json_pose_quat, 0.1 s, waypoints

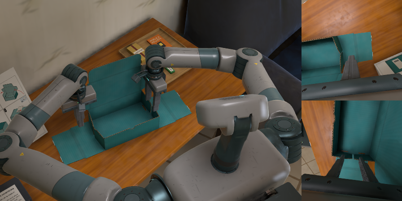R 606 -130 85, 0 0 -100, 100 -3 0, 52. L 626 171 110, 1 0 -100, 3 100 0, 0. Base. Camera -324 468 1420, 54 -34 -77, -49 -87 5
{"right": {"position": [0.606, -0.130, 0.085], "rotation": [0.001, -0.718, -0.696, 0.002], "gripper": 0.052}, "left": {"position": [0.626, 0.171, 0.110], "rotation": [0.005, 0.013, 1.000, -0.001], "gripper": 0.000}, "base": [0.000, 0.000, 0.000]}

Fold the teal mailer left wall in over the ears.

{"right": {"position": [0.602, -0.130, 0.069], "rotation": [0.000, -0.719, -0.695, 0.000], "gripper": 0.053}, "left": {"position": [0.616, 0.255, 0.091], "rotation": [0.004, 0.017, 1.000, 0.000]}, "base": [0.000, 0.000, -0.001]}
